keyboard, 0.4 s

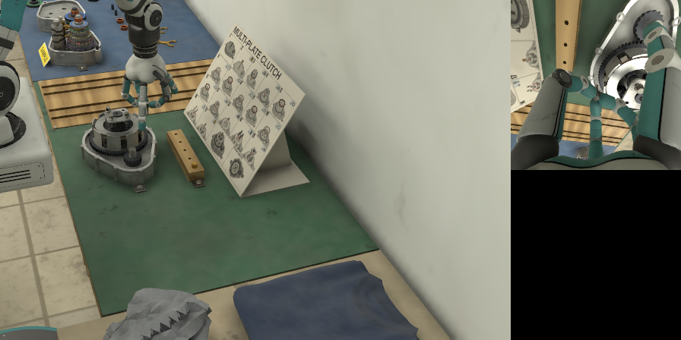R -222 927 1558, 0 100 1, -95 0 32, 8, tips 0 -12 132, 93 -30 143, 7 10 132, -7 10 132, -96 -31 141. Base. Camera 1859, 3 58 81, 100 -6 0

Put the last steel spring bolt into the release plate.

> a50 r16 s8 e19 x8
